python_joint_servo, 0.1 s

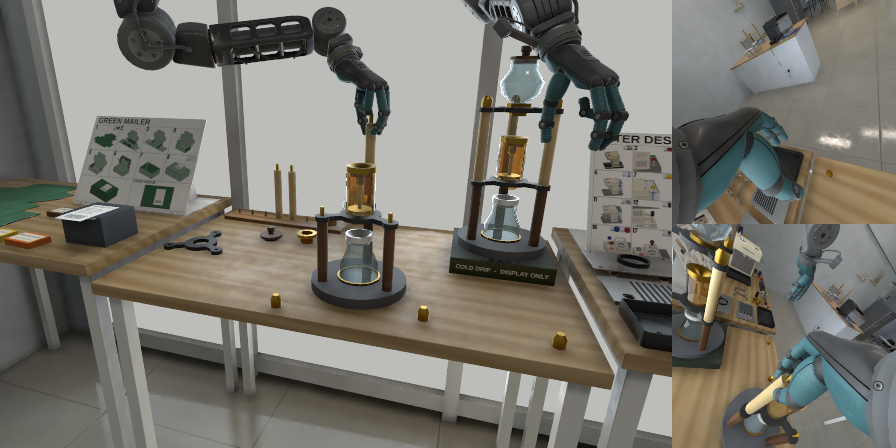R joints -23 -1 -78 102 122 76 -119, 117 174 1064, 6 2 -100, 96 26 7, 13, tips 15 32 124, 25 58 126, 5 61 125, -10 43 56. L joints -5 59 -25 115 23 -51 46, 449 327 1074, 0 -1 -100, -100 1 0, 69, tips 15 -5 125, 24 -89 126, 6 -89 125, -10 -40 66. Torso joints 659. Base. Camera 859 -290 1146, -84 44 -32, 46 89 1
right.servo_j([-0.402, -0.019, -1.357, 1.789, 2.133, 1.330, -2.084])
right.gripper.move(0.013)
right.move_thumb(0.015, 0.032, 0.124)
right.move_index(0.025, 0.058, 0.126)
right.move_middle(0.005, 0.061, 0.125)
right.move_ring(-0.010, 0.043, 0.056)
left.servo_j([-0.095, 1.027, -0.430, 2.010, 0.397, -0.883, 0.799])
left.gripper.move(0.069)
left.move_thumb(0.015, -0.005, 0.125)
left.move_index(0.024, -0.089, 0.126)
left.move_middle(0.006, -0.089, 0.125)
left.move_ring(-0.010, -0.040, 0.066)
torso.move(0.659)
base.move(0.000, 0.000, 0.000)

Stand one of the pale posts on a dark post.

right.servo_j([-0.401, -0.021, -1.355, 1.782, 2.134, 1.326, -2.080])
right.gripper.move(0.000)
right.move_thumb(0.017, 0.051, 0.117)
right.move_index(0.022, 0.048, 0.122)
right.move_middle(0.005, 0.051, 0.121)
left.move_index(0.024, -0.090, 0.126)
